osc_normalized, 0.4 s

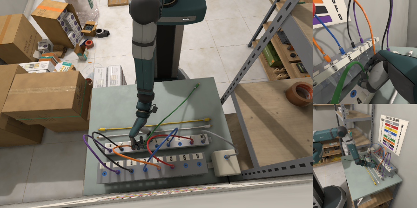R 723 -85 48, 73 44 -52, 52 -86 0, 4, tips 18 33 106, 18 59 107, 7 43 71. Base. Camera 884 -10 827, -44 -3 -90, -2 100 -3

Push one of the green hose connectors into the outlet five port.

[-0.003, 0.008, 0.004, 0.000, 0.000, 0.000, 0.82, 0.001, 0.012, -0.001, -0.002, 0.018, -0.003, -0.001, 0.006, 0.004, 0.000, 0.000, 0.000]
